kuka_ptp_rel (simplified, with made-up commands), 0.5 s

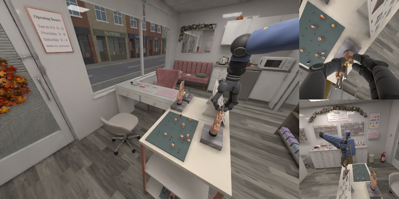R joints 135 29 -130 99 -69 36 -134, 787 -212 1075, 0 0 -100, 28 -96 0, 17, tips 0 -20 177, 15 19 178, -15 19 178. Torso joints 568. Camera 142 26 1412, 83 30 -47, 34 -94 0

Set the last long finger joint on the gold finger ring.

PTP_REL {A1 4.09, A2 -2.14, A3 -0.50, A4 -3.25, A5 -2.75, A6 5.35, A7 -2.99}
GRIP(17.5)
